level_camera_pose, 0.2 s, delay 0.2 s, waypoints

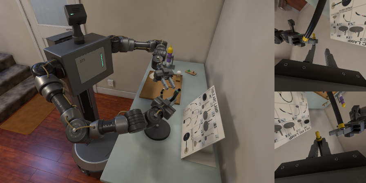R 189 541 617, 64 13 76, -71 -28 65, 14. L 190 525 710, 28 26 -92, 95 8 31, 33. Base. Camera 863, 0 62 79, 100 0 0
R547635404564513576429472565014 L547631428528526408595508531033 B500500500

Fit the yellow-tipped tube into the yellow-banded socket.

R537623407551458575414479547000 L540639438493495400599492493033
